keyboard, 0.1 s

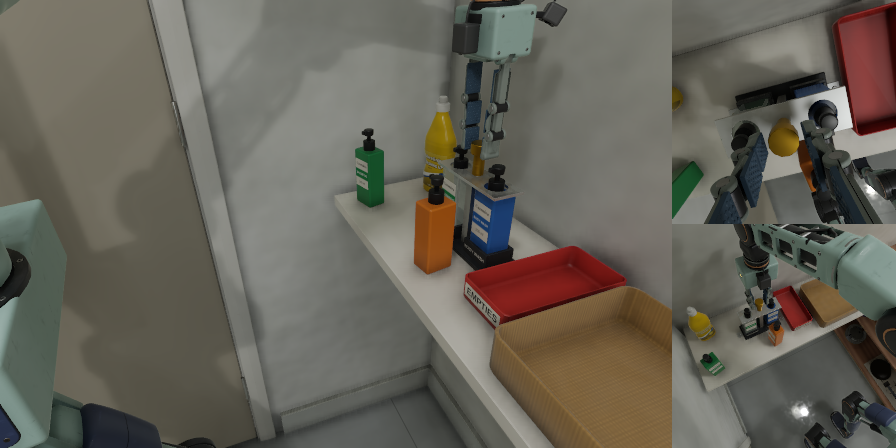R 205 229 628, 0 100 0, 32 0 -95, 38. Camera 421, -3 50 87, 100 6 0

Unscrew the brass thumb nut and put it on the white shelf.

> d1 e12
